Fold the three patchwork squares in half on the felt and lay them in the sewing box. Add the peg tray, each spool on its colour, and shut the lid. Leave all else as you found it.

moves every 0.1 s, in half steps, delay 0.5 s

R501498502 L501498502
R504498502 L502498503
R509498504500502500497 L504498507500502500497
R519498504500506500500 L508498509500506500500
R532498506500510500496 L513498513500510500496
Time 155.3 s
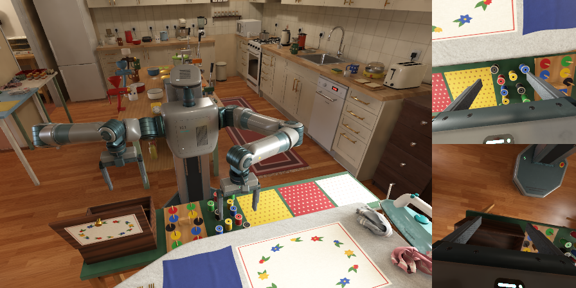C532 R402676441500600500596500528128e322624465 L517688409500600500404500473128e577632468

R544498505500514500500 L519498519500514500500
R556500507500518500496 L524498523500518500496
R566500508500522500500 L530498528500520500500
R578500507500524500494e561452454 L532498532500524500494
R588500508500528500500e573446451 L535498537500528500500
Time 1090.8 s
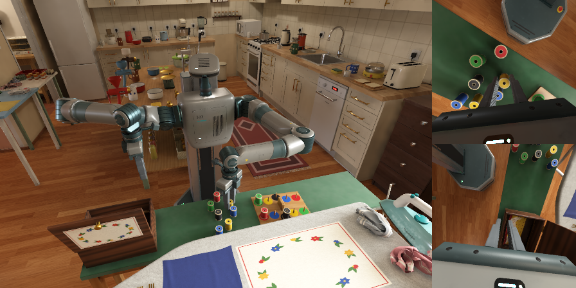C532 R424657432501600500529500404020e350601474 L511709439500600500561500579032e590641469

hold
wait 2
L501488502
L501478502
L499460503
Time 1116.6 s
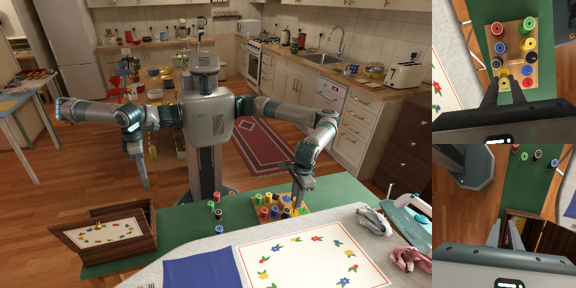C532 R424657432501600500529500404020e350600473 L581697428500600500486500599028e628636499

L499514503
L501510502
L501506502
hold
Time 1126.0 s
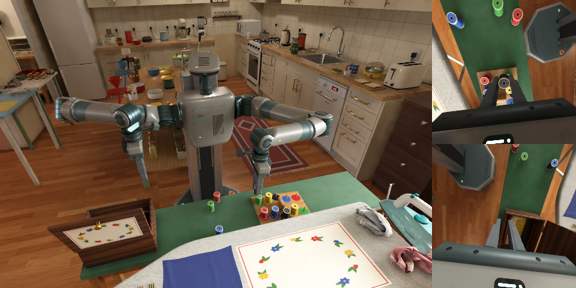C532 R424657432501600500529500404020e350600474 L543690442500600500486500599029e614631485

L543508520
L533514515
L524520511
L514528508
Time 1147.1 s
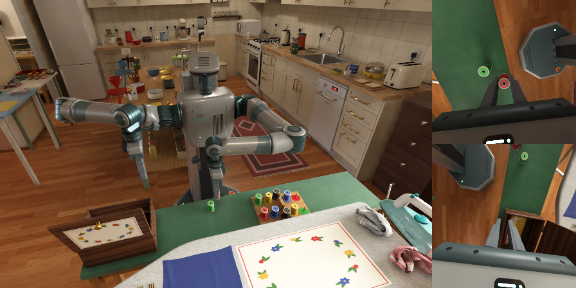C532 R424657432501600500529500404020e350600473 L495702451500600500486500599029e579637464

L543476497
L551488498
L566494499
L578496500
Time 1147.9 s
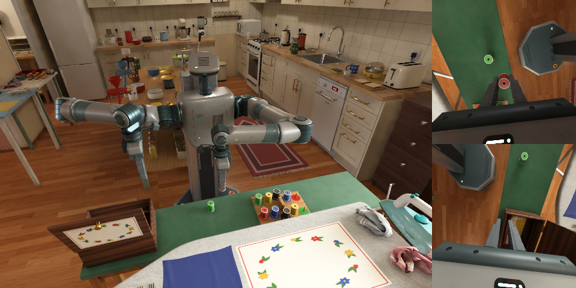C532 R424657432501600500529500404020e350600473 L503690450500600500486500599029e585628467

L628500504
L633498504
L635498504e595508582
L635498504e590506585
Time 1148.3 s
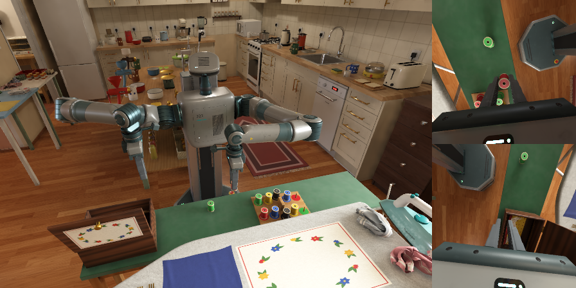C532 R424657432501600500529500404020e350600473 L518689450500600500486500599029e597629473

L635498504e580504584
L631498505
L625498503
L618500503
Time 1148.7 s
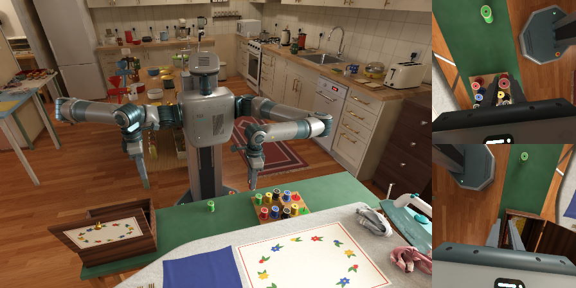C532 R424657432501600500529500404020e350600473 L539690450500600500486500599029e613631484

L608500505
L598500504
L580498503
L568500502
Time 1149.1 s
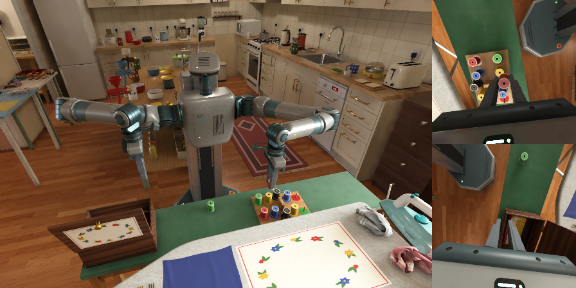C532 R424657432501600500529500404020e350600474 L561690450500600500486500599029e627632498

L555504501
L544508503
L534514502
L525520503e506504513
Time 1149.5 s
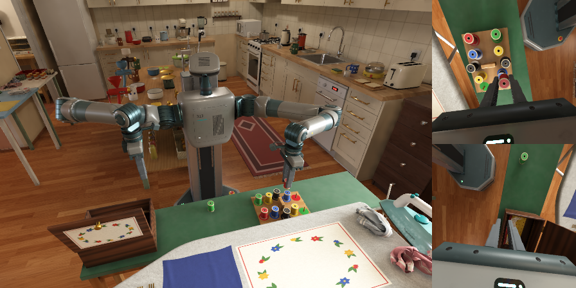C532 R424657432501600500529500404020e350600474 L578690451500600500486500599029e636634510

Re502498496 L515528502
L508532502e502510503
L501524502e503516501
Re502498496 Le500516500
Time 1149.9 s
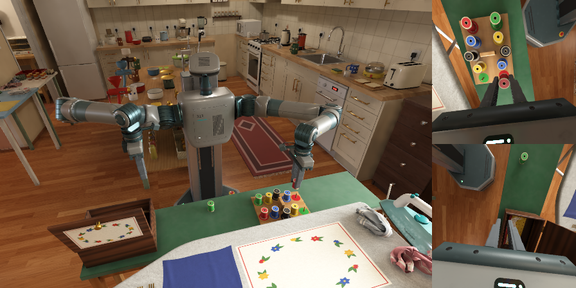C532 R424657432501600500529500404020e350600474 L587691451500600500486500599029e639635516

hold
hold
hold
hold
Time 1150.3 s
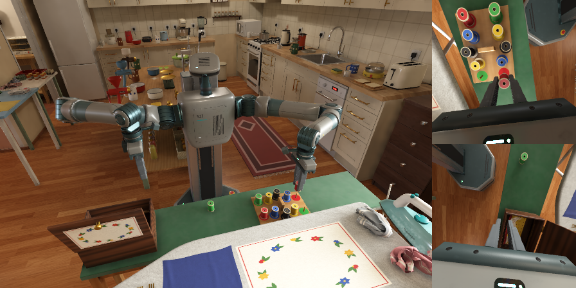C532 R424657432501600500529500404020e350600473 L590695451500600500486500599029e640636518

L499500503
L499504503
L501506502
L501508502
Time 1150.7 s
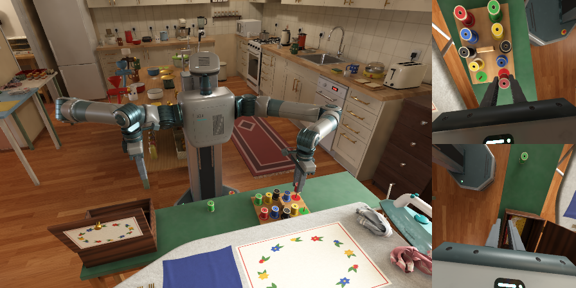C532 R424657432501600500529500404020e350600473 L590697451500600500486500599029e640637518

L501510502
L499512503
L499514503
L499516503
L501514502
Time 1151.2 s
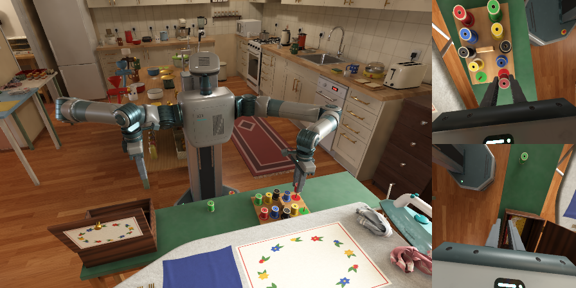C532 R424657432501600500529500404020e350600473 L590697451500600500486500599029e640638518

L501510502
hold
hold
hold
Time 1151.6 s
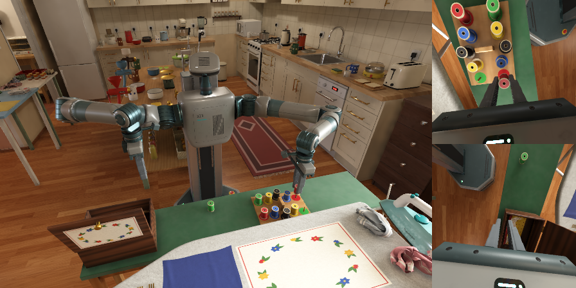C532 R424657432501600500529500404020e350600473 L590700451500600500486500599029e641639518

L499508503
L499518503
L499524503
L501524502
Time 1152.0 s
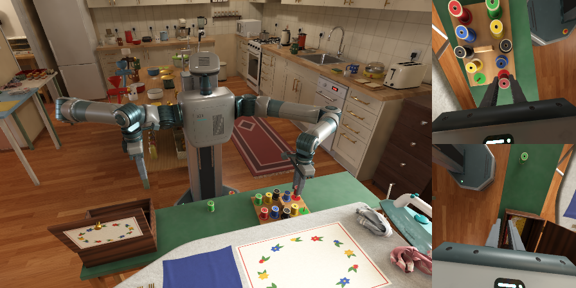C532 R424657432501600500529500404020e350600473 L590701451500600500486500599029e641640519

L500516500
L498510501500500500511
L499502503
L499500503
hold
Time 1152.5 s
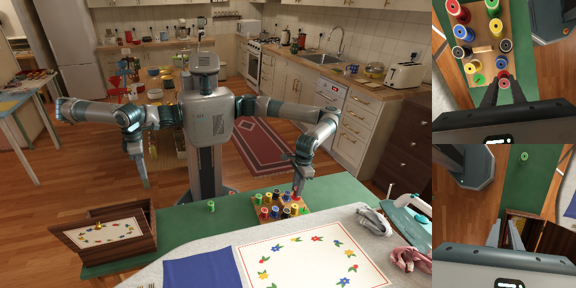C532 R424657432501600500529500404020e350600473 L590704451500600500486500599029e641641519

hold
hold
L501484502
L501470502
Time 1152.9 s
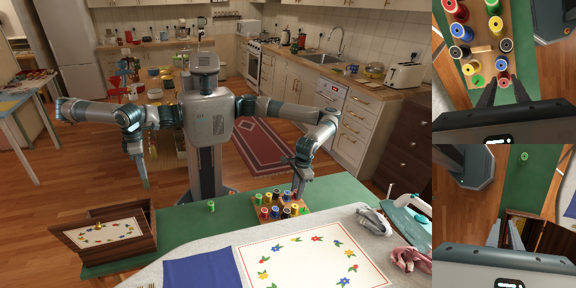C532 R424657432501600500529500404020e350600473 L590706451500600500486500599040e641642519

L501452502
L494442502
L472440497
L445446495e476468458
L421464491
L408480490500500500503
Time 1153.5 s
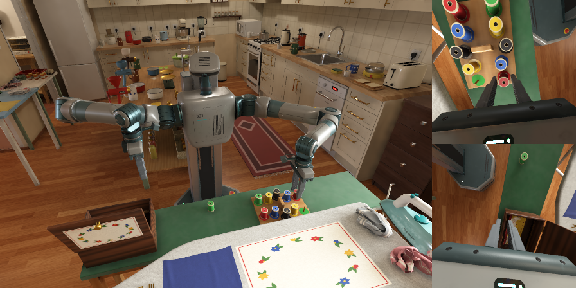C532 R424657432501600500529500404020e350600473 L590704451500600500486500599040e641641519

L398492489
L394498489
L388498488
L383500487
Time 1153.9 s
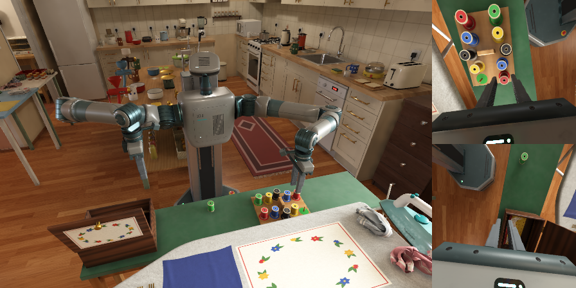C532 R424657432501600500529500404020e350600473 L586696450500600500486500599040e639637516

L380500486
L378500487e425490420
L378498487e418492419
L378498487e416494423
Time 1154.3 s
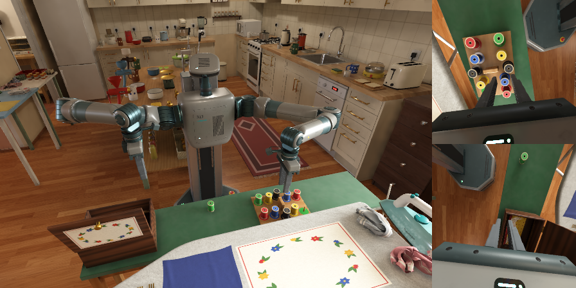C532 R424657432501600500529500404020e350601474 L570693448501600500486500599040e632635505

L378500487e411496426
L380500486
L384500486
L387498486
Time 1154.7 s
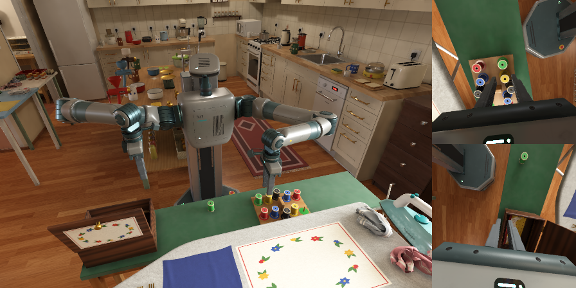C532 R424657432501600500529500404020e350601474 L551694445501600500486500599043e621634492

L393498488
L396500490
L404500490
L411500490
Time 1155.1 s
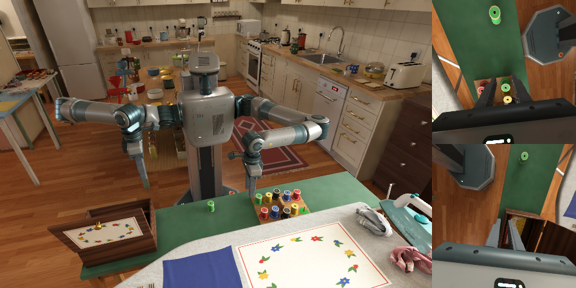C532 R424657432501600500529500404020e350600473 L531694443501600500486500599043e607633479

L419500492
L426500492
L435504494
L442510494e447502484
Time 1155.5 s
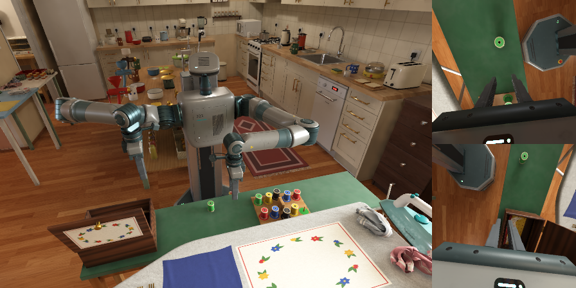C532 R424657432501600500529500404020e350600473 L513694440501600500486500599043e592633470

L452520495
L463526498
L478534500
L491540501
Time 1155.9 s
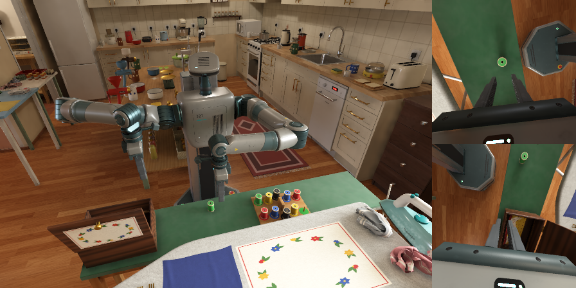C532 R424657432501600500529500404020e350600473 L499694438501600501486500599043e579633465

L498544501
L501546502
L499542503
L501532502
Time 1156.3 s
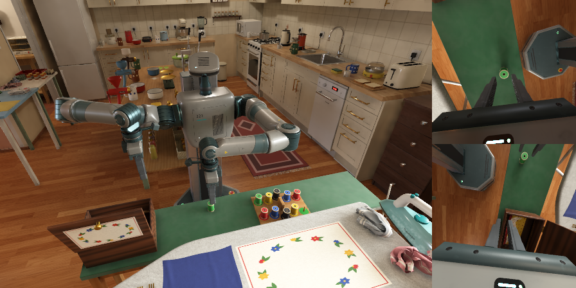C532 R424657432501600500529500404020e350600473 L490697437500600500486500599043e571633462

L501520502
hold
hold
hold
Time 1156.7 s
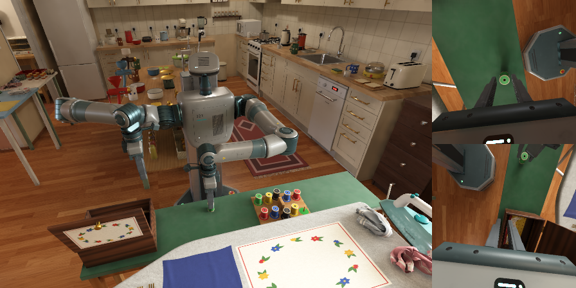C532 R424657432501600500529500404020e350600473 L489704437500600500486500599043e570638462

L502498503500500500496
hold
hold
L501498502498500501496
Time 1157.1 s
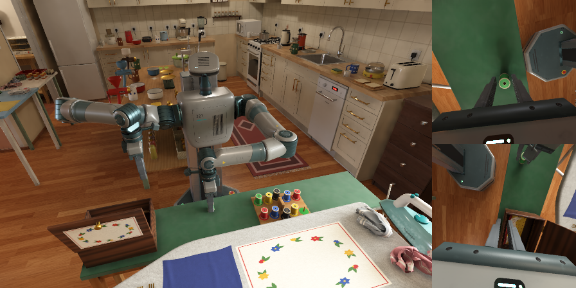C532 R424657432501600500529500404020e350600473 L489709437500600500486500599043e570641462

hold
L501498502500500500496
hold
L501498502500500500496
